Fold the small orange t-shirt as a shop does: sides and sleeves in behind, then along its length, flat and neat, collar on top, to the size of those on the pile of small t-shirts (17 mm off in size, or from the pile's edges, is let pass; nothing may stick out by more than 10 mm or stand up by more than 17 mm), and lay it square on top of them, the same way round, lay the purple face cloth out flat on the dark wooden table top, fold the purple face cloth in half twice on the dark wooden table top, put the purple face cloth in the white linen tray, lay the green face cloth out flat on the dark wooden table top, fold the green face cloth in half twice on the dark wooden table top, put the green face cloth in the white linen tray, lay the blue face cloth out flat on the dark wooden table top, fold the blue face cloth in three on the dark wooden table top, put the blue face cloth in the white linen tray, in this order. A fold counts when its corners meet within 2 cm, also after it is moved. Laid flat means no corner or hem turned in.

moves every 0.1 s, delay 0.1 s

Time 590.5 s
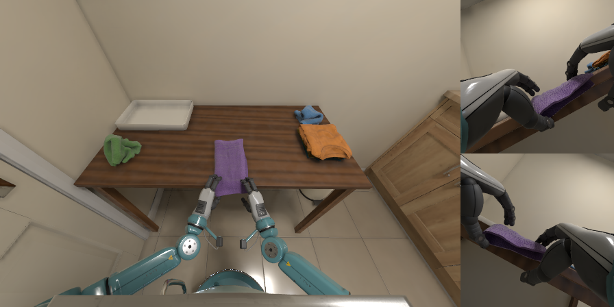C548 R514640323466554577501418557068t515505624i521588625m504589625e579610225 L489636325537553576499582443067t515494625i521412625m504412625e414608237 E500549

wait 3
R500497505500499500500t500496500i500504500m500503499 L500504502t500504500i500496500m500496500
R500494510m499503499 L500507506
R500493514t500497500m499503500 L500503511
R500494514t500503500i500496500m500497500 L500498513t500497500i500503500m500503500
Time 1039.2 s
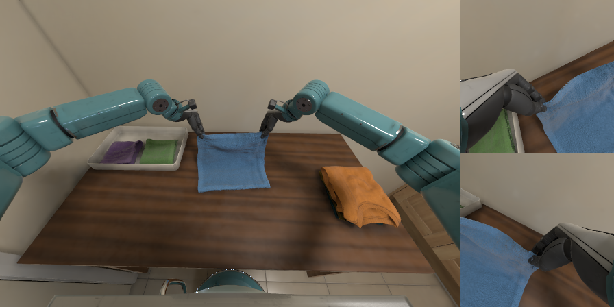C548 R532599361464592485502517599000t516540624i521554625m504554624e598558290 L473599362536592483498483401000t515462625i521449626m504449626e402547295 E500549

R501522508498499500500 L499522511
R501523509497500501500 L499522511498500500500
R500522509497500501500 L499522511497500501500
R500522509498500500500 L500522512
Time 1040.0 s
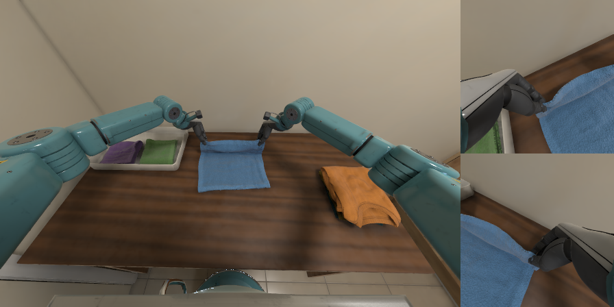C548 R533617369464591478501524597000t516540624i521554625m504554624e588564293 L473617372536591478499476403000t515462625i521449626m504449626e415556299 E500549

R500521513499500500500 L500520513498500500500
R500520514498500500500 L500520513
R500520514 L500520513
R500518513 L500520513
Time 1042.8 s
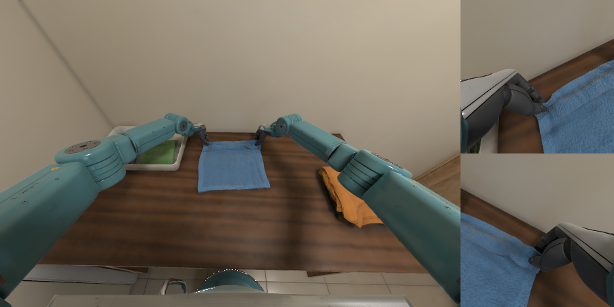C548 R533630382465593494501506600003t516538623i521557625m504557625e577570294 L473631385535593494499494400001t514463625i521448626m504447625e427564300 E500549

R500501500505500501500t500495501i500504501m500503501 L500502500505500500500t501501500i500494499m500498500
R500502501505500501500t500493500i500507500m500507500 L501502501504500499500t500507500i500492499m500494500
R500502502505500500500t500499500i500501500m500501500 L500501502504500499500t500503500i500499500m500498500
R500500504505500500500t500494500i500506500m500506500 L500500504505500500500t500507500i500495500m500493500
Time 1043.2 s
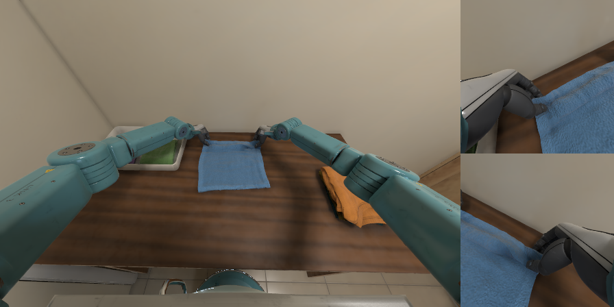C548 R533631382464593502501498600022t515528624i521565625m504565625e580571292 L473631385536593501499502400013t515466624i521438625m504440625e424565298 E500549

R500498505505500500500t500494500i500506500m500506500 L500499505505500500500t500511500i500491500m500489500
R500495505505500500500 L500495505505500500500m500490500
R500491504505500500500t500497500 L500490504505500500500t500507500
R500483501504500500500 L500482501505500500500
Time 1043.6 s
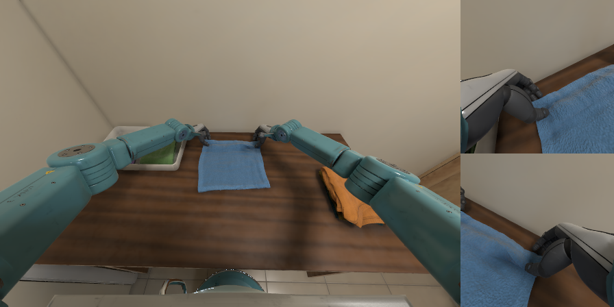C548 R533630384464593508501492600033t515523624i521571626m504571625e581572292 L473631387536593507499508400030t515475625i521430625m504430625e423565298 E500549

R500476497504500500500 L500476498505500500500
R500470493505500500500 L499470493505500500500
R500470490505500500500 L500470489504500500500e475489495
R500480492 L500479492e483491497
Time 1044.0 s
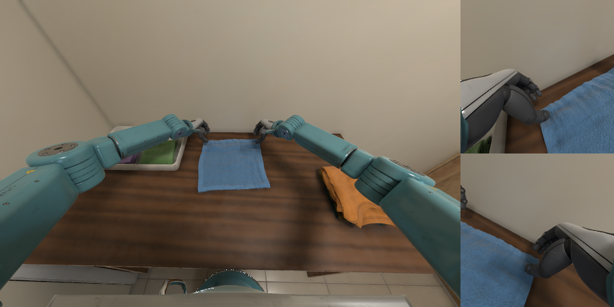C548 R533621384465592514501485599035t515522624i521572626m504572625e587571290 L473621386536592514499515401035t515478624i521428625m504428625e416562297 E500549

L500492497501500500500e494496499
hold
R500500500
hold
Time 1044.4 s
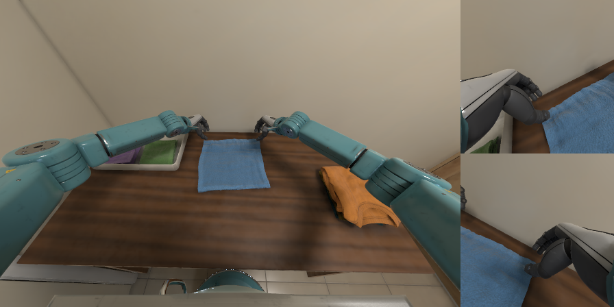C548 R533616382465592516501483599035t515522624i521572626m504572625e590570289 L473616385536592516499518402035t515478624i521428625m504428625e412560296 E500549

hold
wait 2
L501501499
hold
L500501500
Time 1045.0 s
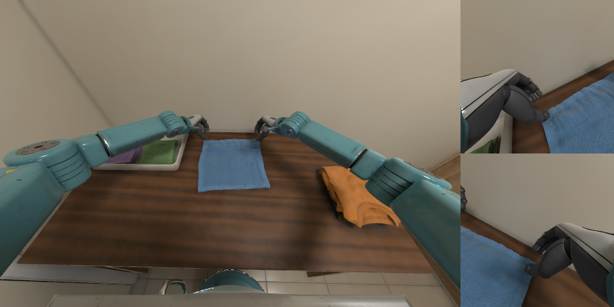C548 R533616381465592516501483599035t515522624i521572626m504572625e590570289 L473616384536592516499518402035t515478624i521428625m504428625e412560296 E500549

R499500500
hold
hold
B497500500
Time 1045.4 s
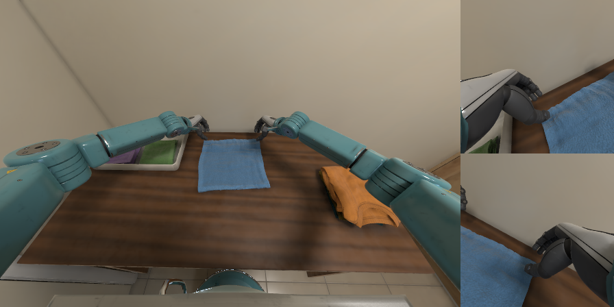C548 R533616381465592516501483599035t515522624i521572626m504572625e590570289 L473616384536592516499518402035t515478624i521428625m504428625e412560296 E500549

B488500500
B475499500
B462498500
B451498501
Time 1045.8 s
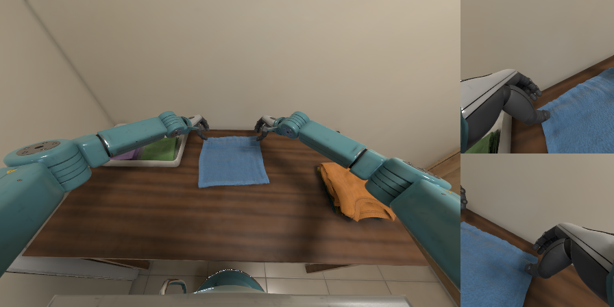C548 R533616381465592516501483599035t515522624i521572626m504572625e590570289 L473617384536592516499517402035t515478624i521428625m504428625e412560296 E500549

B443498501
B439498500
B437498500
B438498501
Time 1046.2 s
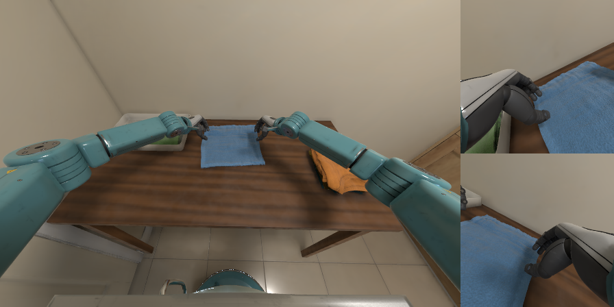C548 R533616382465592516501483599035t515522624i521572626m504572625e590570289 L473616384536592516499518402035t515478624i521428625m504428625e412560296 E500549

B443498501
B450498500
B459498500
B470499500
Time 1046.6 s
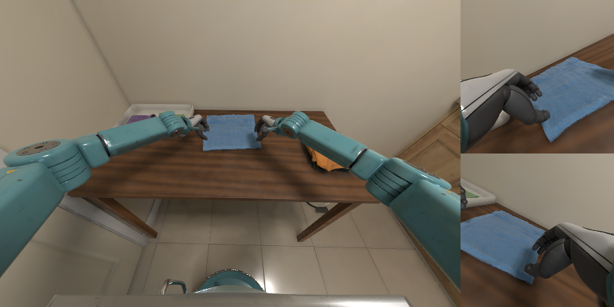C548 R533616382465592516501483598035t515522624i521572626m504572625e590570289 L473616385536592516499518402035t515478624i521428625m504428625e412561297 E500549

B483499500
hold
hold
hold
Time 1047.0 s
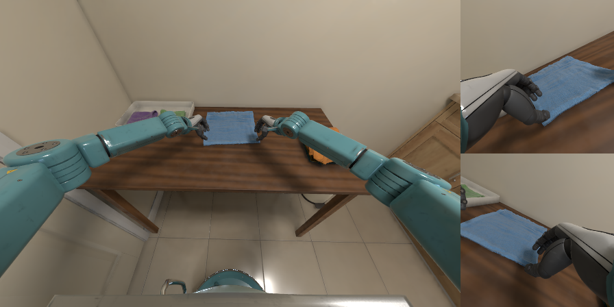C548 R533616381465592516501483599035t515522624i521572626m504572625e590570289 L473616384536592516499518402035t515478624i521428625m504428625e412560296 E500549

hold
hold
hold
hold
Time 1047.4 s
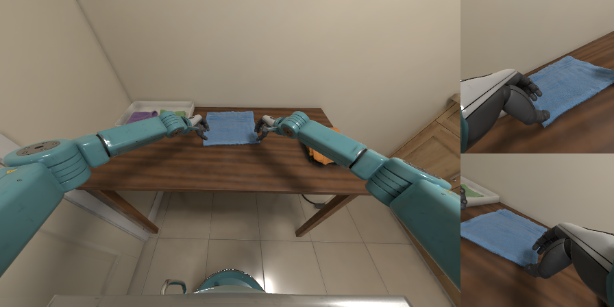C548 R533616382465592516501483599035t515522624i521572626m504572625e590570289 L473616384536592516499518402035t515478624i521428625m504428625e412560296 E500549

R500501502498500499500t500496500i500504500m500504500 L500501500498500501500t500504500i500496500m500496500
R500503503496500498500t500491500i500509500m500509500 L500503499496500502500t500510500i500490500m500490500
R500506505494500497500t500486500i500514500m500514500 L500505500494500503500t500515500i500485500m500486500
R501508507493500496500t500485500i500515500m500515500 L500507500492500504500t500515500i500485500m500485500
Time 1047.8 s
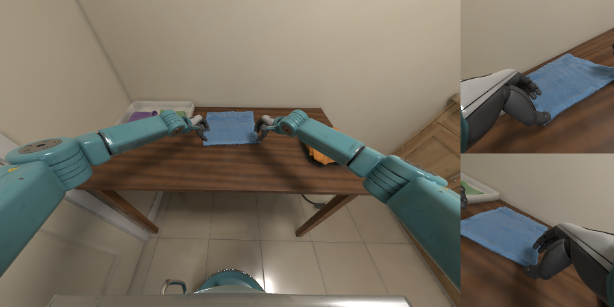C548 R533617383467594512500488599052t515514625i521581626m504581626e588569291 L473618384534593512499513401053t515487625i521419625m504419626e414559297 E500549

R501509507492500495500t500489500 L500507500491500505500
R501508507491500495500 L501508499491500505500
R500509506491501495500 L500508500492500505500
R500509505492501495500 L500509501492500506500
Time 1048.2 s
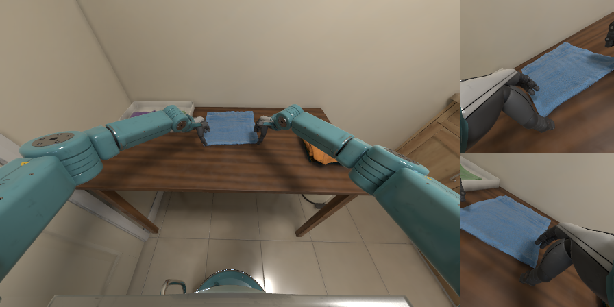C548 R533620385472596501500499600072t515503625i521590626m504591626e581566295 L473621383528596501498501400072t515497625i521409625m504409626e418558299 E500549

R500510504492500495500 L500509501491499506500
R500509503493500495500 L501509501492499504500
R499509501495500497500 L501509500495500502500
R499509500 L500510500
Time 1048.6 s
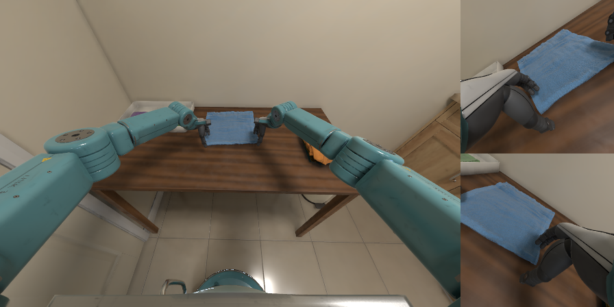C548 R533625386479597490501511599073t515503625i521591626m504591626e568563299 L473625383521597490499489401073t515497625i521409625m504409626e429558302 E500549

R500510500 L500510500
R500510500 L500510500
R500508500 L500508500
R500506500 L500506500
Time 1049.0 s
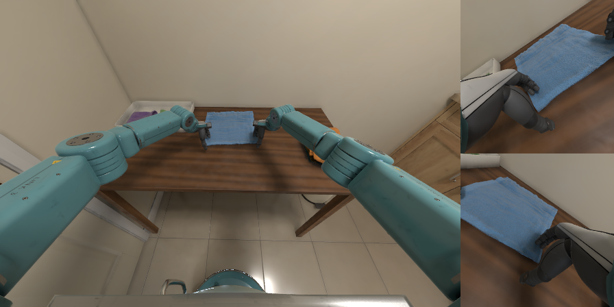C548 R533628386479597490501511599073t515503625i521591626m504591626e566564299 L473629383521597489499489401073t515497625i521409625m504409626e431560301 E500549

hold
hold
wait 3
L499500501
hold
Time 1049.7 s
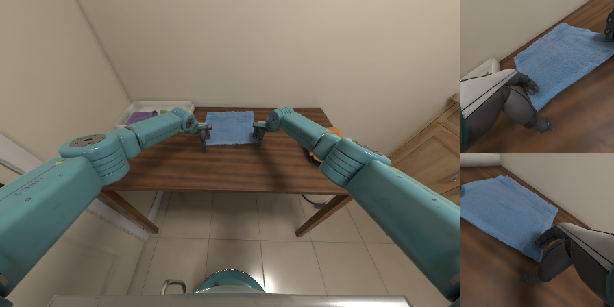C548 R533630386479597490501511599073t515503625i521591626m504591626e565564299 L473630383521597489499489401073t515497625i521409625m504409626e431561301 E500549

hold
hold
R500501500 L500501500
R500503500 L501503500
R500505500 L501504500
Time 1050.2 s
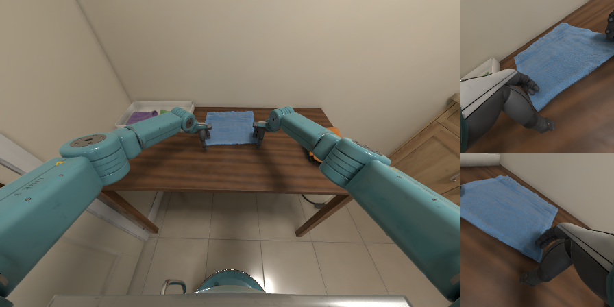C548 R534630386479597490501511599073t515503625i521591626m504591626e565564299 L473630384521597489499489401073t515497625i521409625m504409626e432561301 E500549

R500506500 L500505500
R500505500 L500504500
hold
L500502500
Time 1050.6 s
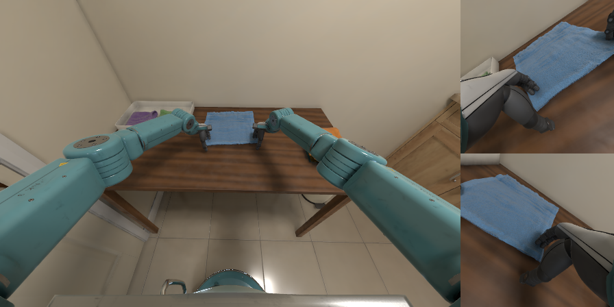C548 R534631386479597490501510599073t515503625i521591626m504590625e563565299 L473631384521597490499490401073t515497625i521409625m504409625e433562301 E500549

hold
R500502499
Rm500502500
hold
hold
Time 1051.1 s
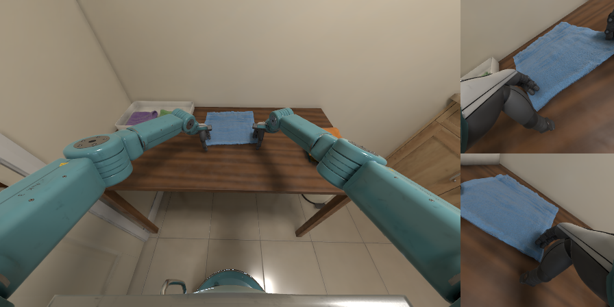C548 R533631386479597490501510599073t515503625i521591626m504590625e563565299 L473631384521597490499490401073t515497625i521409625m504410625e433562301 E500549

R500502497 L500502498
R500501494m500502501 L500502494
R500501489 L500501489
R500502483 L500501484
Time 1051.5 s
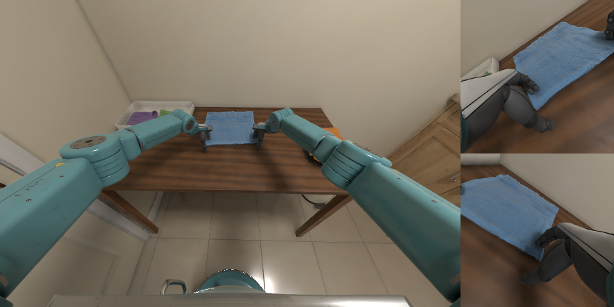C548 R533631384479597491501510600074t515503625i521591626m504593625e566565298 L473631383521597490499490400074t515497625i521409625m504408625e431561301 E500549

R500501479 L500501480
R501501476m500498501 L499501478
R501501475m500497500 L499500477m499502500
R501501475 L500500476
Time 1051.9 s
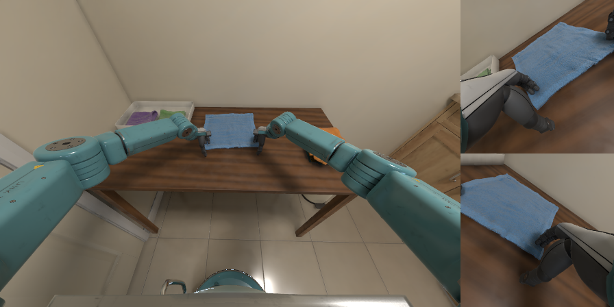C548 R533631375479597491501510600074t515503625i521591626m504593626e581570293 L473631373521597490499490400074t515497625i521409625m504408625e419561298 E500549

R500500475m500497500 L500500476
R500500475 L500500477
R500500475 L500500477m500501500
R501500476 L500501477m501501500
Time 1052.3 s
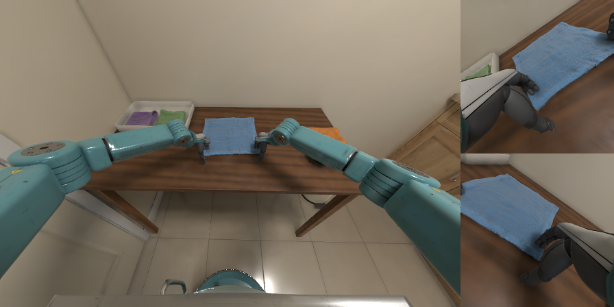C548 R533631364479597490501510599073t515503625i521591626m504590626e589572288 L473631364521597490499490401073t515497625i521409625m503409625e411561295 E500549

R500500476 L500501477
R500501476m499499500 L500501477
R500501476 L500501477
R500502476 L500501477
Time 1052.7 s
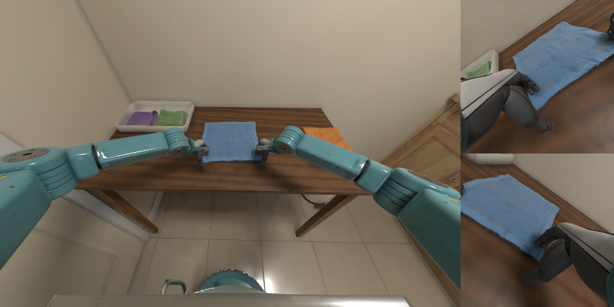C548 R533631356479597490501510599073t515503625i521591626m504590626e594573285 L472631355521597490499490401073t515497625i521409625m504409625e406562293 E500549

R499502476m500500499 L501501478
R500501476 L500501478
R501500476 L500501477
R500500476 L500501477
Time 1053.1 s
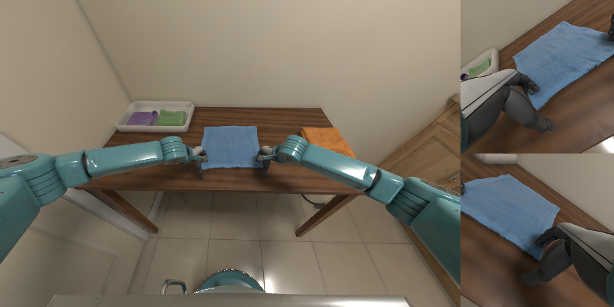C548 R533631344479597490501510599073t515503625i521591626m504590625e601575279 L472631345521597490499490401073t515497625i521409625m504409625e400564289 E500549

R500500476 L500500477
R500501476m500500501 L500500477
R500501476 L500500477
R500501476 L500500478m499500500
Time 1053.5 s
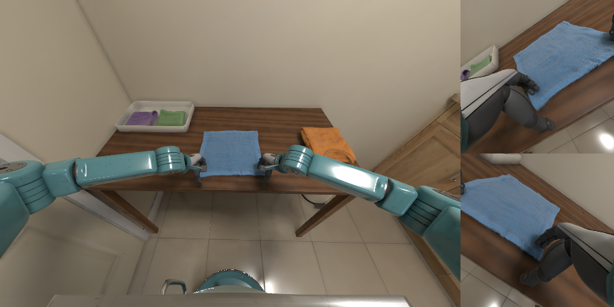C548 R533631336479597490501510599073t515503625i521591626m504591625e604576275 L472631336521597490499490401073t515497625i521409625m504409625e397565286 E500549

R500502476 L500500478
R500501476 L500500478
R500500475 L500500477
R500500476 L500501477
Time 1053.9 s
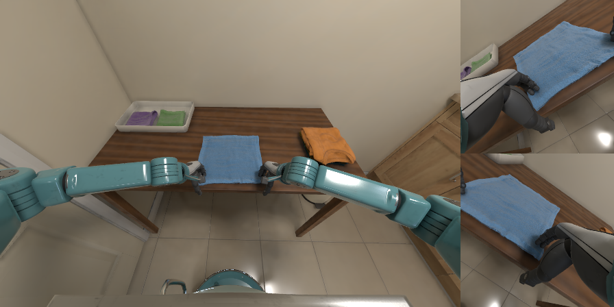C548 R533631326479597490501510599073t515503625i521591626m504591625e607577271 L472631327521597490499490401073t515497625i521409625m504409625e394566283 E500549

R500500477m501499500 L501502478
R500500479 L501502480
R500500483 L500502483
R500500487m500499500 L500501487m501501501
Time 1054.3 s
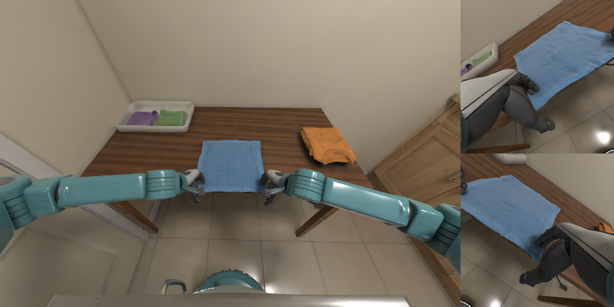C548 R533631316479597490501510599073t515503625i521591626m505591625e610578267 L472631318521597490499490401073t515497625i521409625m504409625e392568280 E500549

R500500492 L500501492
Rm499499500 L500501496
R500501499
hold
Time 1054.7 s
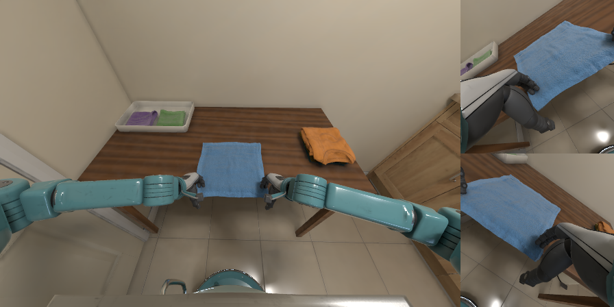C548 R533631313479597490501511599073t515503625i521591626m504590625e611579265 L472631315521597490499490401073t515497625i521409625m505409626e391569279 E500549

Lm499502500
R500500500501500500500 L500501500501500501500
R500500500507500499500 L500501499506500501500
R500501499513500499500 L501501498512500500500
R499502498516500500500 L501502498515500500500
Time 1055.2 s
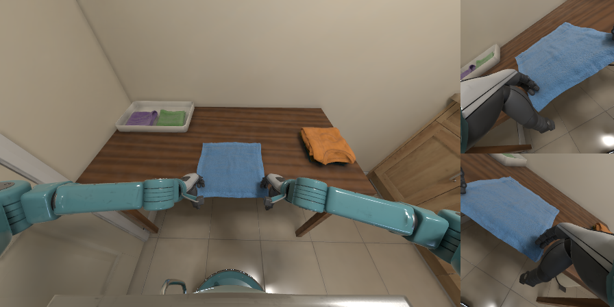C548 R533631314480598499501501600073t515503625i521591626m504590625e611580263 L472631315520598498499498400073t515497625i521409625m504410626e391571277 E500549

R499504498516500501500m500501500 L500504498516500500500m500499500
R500505498516500500500 L500506499516500500500
R500506498516500500500 L500506499517500500500e501513490
R500506499517500500500 L500506499517500500500
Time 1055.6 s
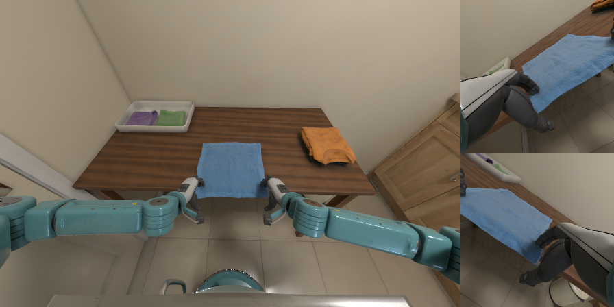C548 R533633314480596521501478598073t515503625i521591626m504591625e612584256 L472633315521596521499522402073t515497625i521409625m504410626e391576272 E500549

R500506500517500500500e499509486 L500506500516500500500
R500506500516500500500 L500506500516500500500
R500506501516500500500 L500506500517500500500
R500506501517500500500 L501506500517500500500
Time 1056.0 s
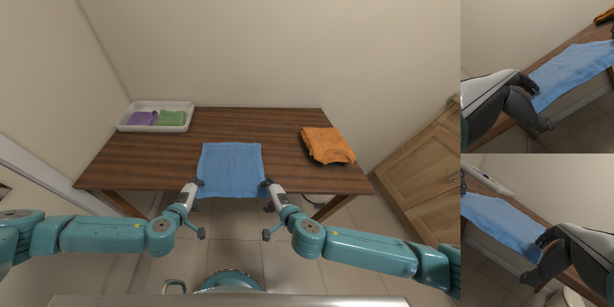C548 R533635315480588543501456590073t515503625i521591626m504591625e611588250 L472635316521588543499544410073t515497625i521409625m504409626e392582268 E500549

R500506501517500500500t500502500i500498500m500498500 L500506501516500500500t500498500i500502500m500502500
R500505502517500500500t500503500i500499500m500499500 L500505503516500500500t500496500i500504500e508511495
R500504503516500500500t501508500i500495500m500497500 L500505503517500500500t500499500i500503500e509510497
R500504504516500500500t500503500i500497500m500497500 L500504504517500500500t500498500i500502500
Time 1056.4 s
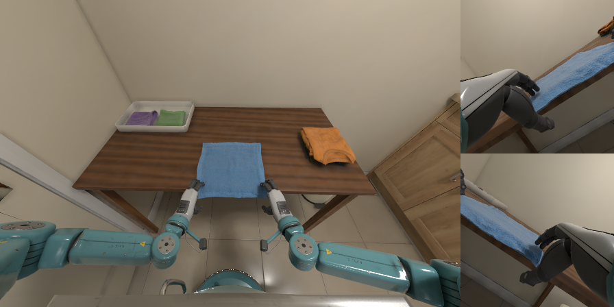C548 R533637316480575563501436577068t515506625i521589626m504589625e608593245 L472637318521575562499564423068t515495625i521412625m504411626e395587265 E500549

R500504504517500500500t500504500i500497500 L500504504516500500500t500492500i500506500m500503499
R500503504517500500500t500501500m500498500 L500503504516500500500t500496500i500503500m500504500
R500502505515500500500t500502500 L500502505515500500500t500496500i500504500m500502500
R499498510510500500500t500508500i500494500m500497500 L500498510510500500500t500500499i500501500m500502500
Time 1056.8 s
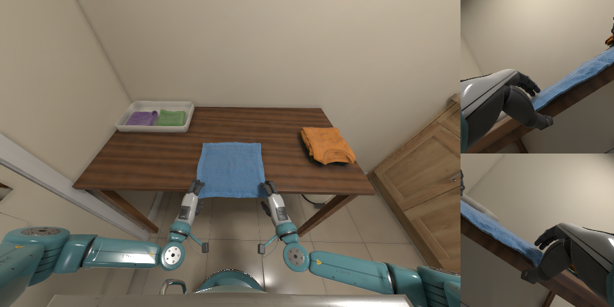C548 R533637318480559578500420560062t515509625i521586626m504587625e604596244 L472638320521559578499580440060t515490625i521416625m504414625e399592263 E500549

R499494515t500504500i500496500m500495500e497499510 L501494515t500497500i500503500
R500491511i500496500m500495500 L500491511t500491500i500507500m500504500
R501490503t500502500i500498500m500498500 L500490503t500496500i500505500m500505500
R501491498t500509499i500493499m500497499 L500491498t500496500i500504500m500505500
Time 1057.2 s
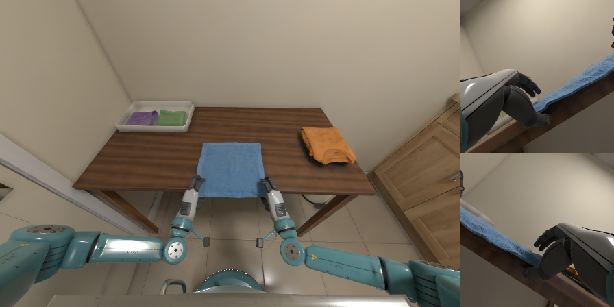C548 R533635322480556580500418557053t515514625i521581626m504582625e603596246 L472635324521556580499582443051t515485624i521421625m504417625e400591265 E500549

R500493497t500503500i500496500m500495500 L500493497t500497500i500504500m500505500
R500496497t500504500i500495500m500495500 L500496497i500505500m500505500
R500499497t500503500i500496500m500494500 L500499497t500496500i500505500m500507500
R500501497i500495500m500495500 L500501497t500496500i500505500
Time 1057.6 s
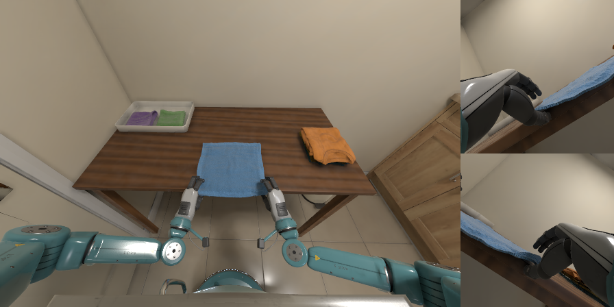C548 R533632321480556580500418557040t515520624i521574625m504576625e605595246 L472632323521556580499582442040t515481624i521427625m504425625e399591264 E500549

R500502498t500506500i500495500m500493500 L500502497t500494500i500504500m500507500
R500502498t500503500i500495500 L500503497t500496500i500504500
R500503497t500505500i500493500m500494500 L500503498t500494500i500504500m500507500
R500503497i500495500m500495500 L500502498i500504500
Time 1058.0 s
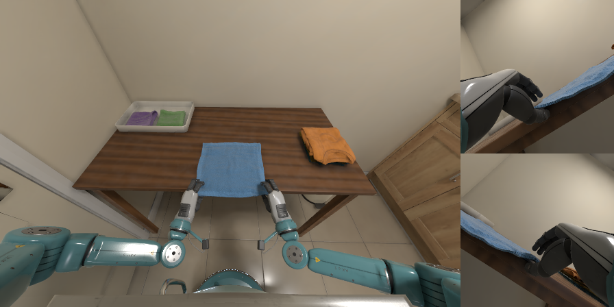C548 R533633320480556580500418557029t516525624i521568625m504569625e604596245 L472633322521556580499582442028t515475624i521433625m504432625e399591264 E500549

R500502498t500506500i500494500m500493500 L500502498t500494500i500507500m500507500
R499502498t499510500i500495500 L500503497t500490500i500505500
R499502498t499504500i500495500m500495500 L500503497t500496500i500505500m500505500e502500502
R500502498t500504500i500495500m500495500 L500502498t500495500i500505500m500505500
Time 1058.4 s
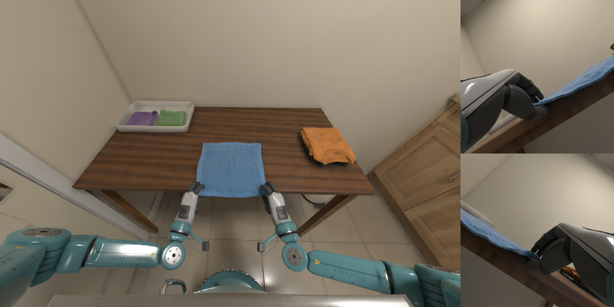C548 R533634319480556580500418557015t515532625i521562625m504562625e604596245 L472634321521556580499582442014t516468625i521439625m504439625e399591263 E500549

R500502498t500504500i500495500m500495500 L500501500t500495500i500505500m500505500
Ri500495500m500495500 Li500505500m500505500
Rt500505500i500494500m500495500 Lt499495500i500505500m500506500
Rt500505500i500494500m500495500 Lt499495500i500505500m500506500
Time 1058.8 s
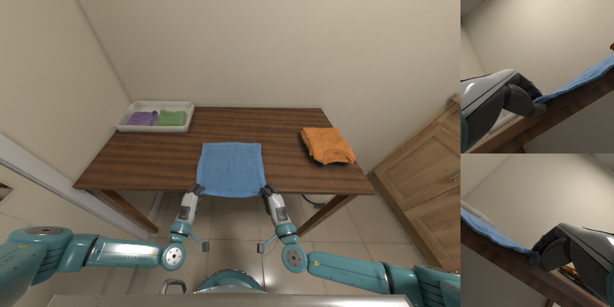C548 R533635319480556581500418557004t515537625i521555626m504556626e604596244 L472635320521556580499582442003t516463625i521445626m504445626e399591264 E500549

Rt500505500i500494500m500495500 Lt500494499i500506499m500507499
Rt500506499i500492498m500494499 Lt500492499i500507499m500508499
Rt500508499m500493499 L500501500t500496499i500507498m500503498
Rt500508498m500497499 Lt500488496i499507497m501506496
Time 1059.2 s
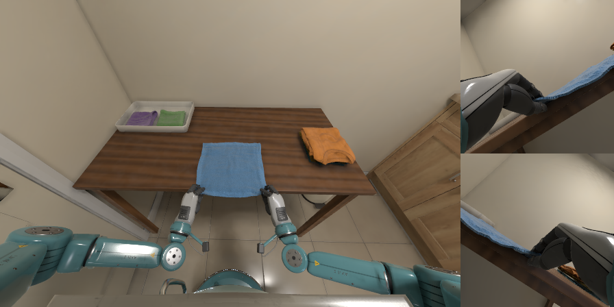C548 R533634319480556581500418557001t515537626i521552626m504552627e604596244 L472635320521556580499582443002t515463626i522447626m503446628e399591264 E500549

Rt501516495i499488496m501495497 Lt501480493i498512495m501510495
Rt502524491i498483493m501492495 Lt502474490i497516494m501512495
Rt502525490i497482492m501491495
Li499516493
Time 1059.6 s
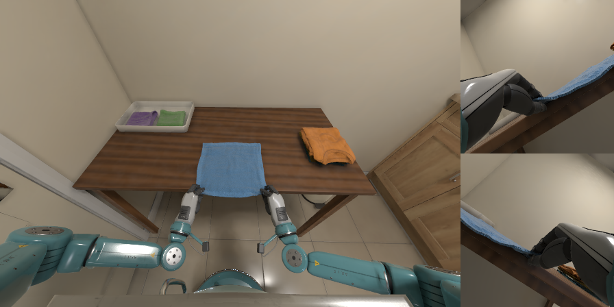C548 R533634319480556581500418557000t515538626i522552626m504552626e604596244 L472635321521556580499582443000t514463626i518448626m503447627e399591264 E500549

hold
Ri496484493
Lm502511494
hold
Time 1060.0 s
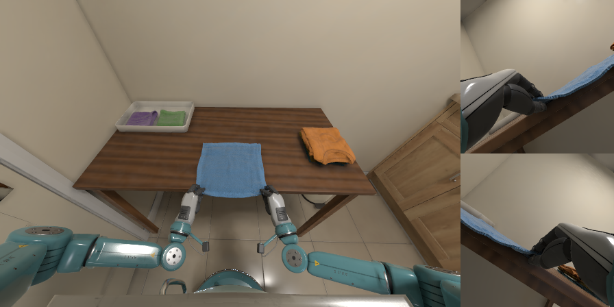C548 R533634319480556581500418557000t513539625i518551626m505552626e604596244 L472635321521556580499582443000t515461625i523447626m503447627e399591264 E500549

Ri501483493
hold
R501500501499500500500 L500500500499500500500
R501496503496500500500 L500496502496500500500
R501491504493500500500 L500490504493500500500
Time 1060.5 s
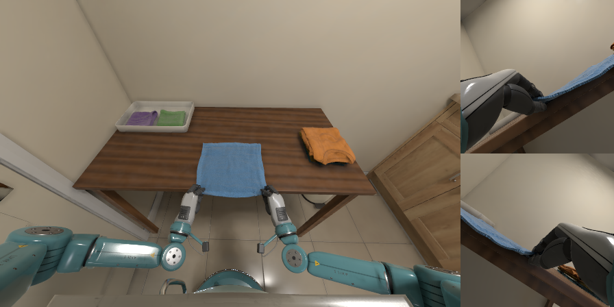C548 R533634319480557580500418558000t514539625i520551626m505552626e605596244 L472634320521557579499581442000t516461625i523447626m505447627e399591264 E500549

R501484506489500500500 L499483506489500499500
R501481508486500500500 L499480508486500499500
R500480510484500500500 L499479510484500500500
R500482510484500500500 L500482511484500500500
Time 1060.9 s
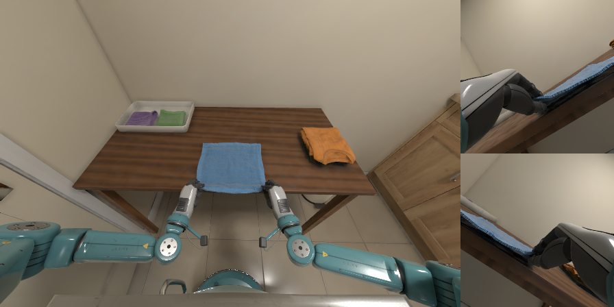C548 R533628321480569569501429571000t514539625i520551626m505552626e609591247 L472628323521569569500570429000t516461625i523447626m505448627e393585267 E500549

R500484511484500500500e507486519 L500484511484500500500e492480514
R500486512483500500500 L500486511484500500500
R500489512483500500500 L499488513484500500500
R500490513484500500500 L500490513484500500500
